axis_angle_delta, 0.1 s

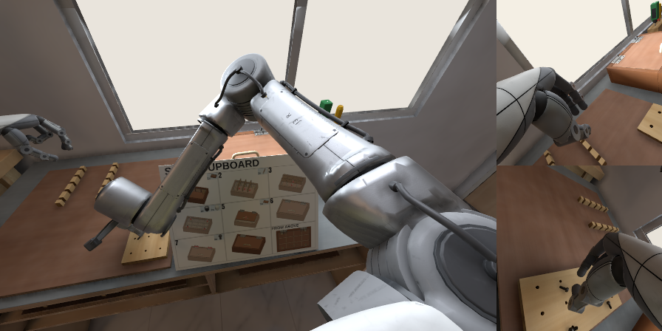R 561 91 71, 2 -9 -100, 91 42 -2, 6, tips 17 35 122, 18 67 124, 7 47 80, -11 44 71. L 763 195 261, 0 -29 -96, -66 71 -22, 24, tips 15 -30 134, 26 -70 135, 6 -70 136, -11 -44 71. Base. Head -30 41. Camera 130 -40 588, 65 -38 -66, -50 -87 0

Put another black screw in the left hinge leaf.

right position: -0.1 -0.2 -1.6; rotation: 0.97 -0.24 0.07 0.1; gripper: 0.6; thumb: 0.0 0.0 0.0; index: 0.0 -0.1 0.0; middle: 0.0 0.0 0.0; ring: 0.0 0.0 0.0
left position: 0.0 0.0 0.0; gripper: 2.4; thumb: 0.0 0.0 0.0; ring: 0.0 0.0 0.0
base: 0.0 0.0 0.0
